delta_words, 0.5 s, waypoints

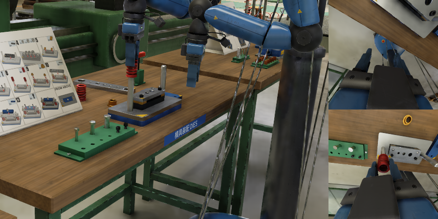R -81 330 1522, 0 100 0, 19 0 98, 35. L 117 379 1515, -2 100 1, 18 -1 98, 65. Base. Camera 529, 2 30 95, 100 -7 0

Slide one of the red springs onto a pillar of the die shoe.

R down 56 tipaway 0 close 35 L right 0 B500500500
